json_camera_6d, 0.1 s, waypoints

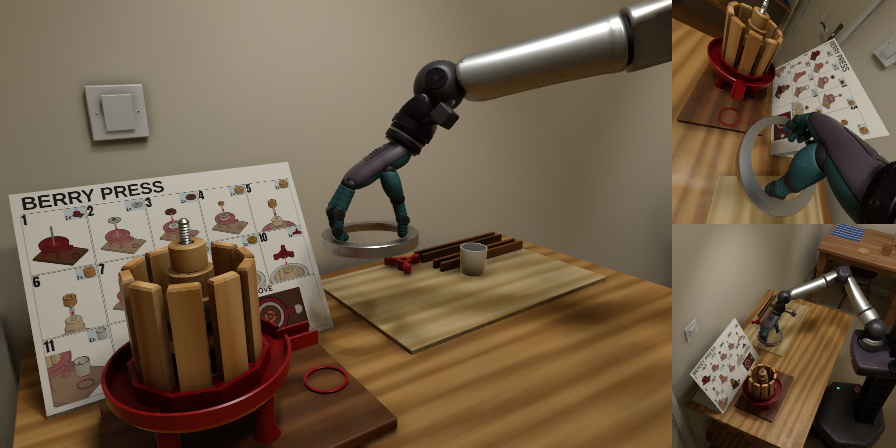R 54 13 722, 6 97 24, -99 9 -11, 79, tips 12 -2 125, 22 98 125, 4 88 125, -14 95 123, -27 90 109. Base. Camera 402, -3 -96 -29
{"arm": {"position": [0.054, 0.013, 0.722], "rotation": [0.125, 0.231, -0.965, -0.990, 0.087, -0.108], "gripper": 0.079, "thumb": [0.012, -0.002, 0.125], "index": [0.022, 0.098, 0.125], "middle": [0.004, 0.088, 0.125], "ring": [-0.014, 0.095, 0.123], "little": [-0.027, 0.090, 0.109]}, "base": [0.000, 0.000, 0.000]}

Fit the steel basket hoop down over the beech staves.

{"arm": {"position": [-0.008, -0.029, 0.640], "rotation": [0.223, 0.222, -0.949, -0.973, 0.117, -0.201], "gripper": 0.096, "thumb": [0.014, -0.016, 0.122], "index": [0.022, 0.105, 0.122], "middle": [0.004, 0.088, 0.125], "ring": [-0.015, 0.103, 0.121], "little": [-0.027, 0.090, 0.109]}, "base": [0.000, 0.000, 0.000]}
